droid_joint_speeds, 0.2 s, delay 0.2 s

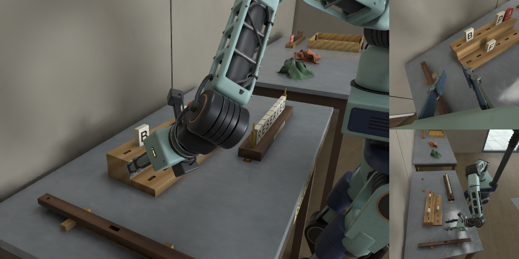R joints -47 65 35 78 -85 85 -42, 445 450 933, 70 -35 -63, -45 -90 0, 50. Torso joints 411. Base. Camera 84 958 1292, 40 -82 -41, -89 -45 1

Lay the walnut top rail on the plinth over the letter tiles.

[-0.13, 0.21, -0.10, -0.27, -0.31, -0.39, -0.29, 0.64, 0.000, 0.000, 0.000, 0.00]
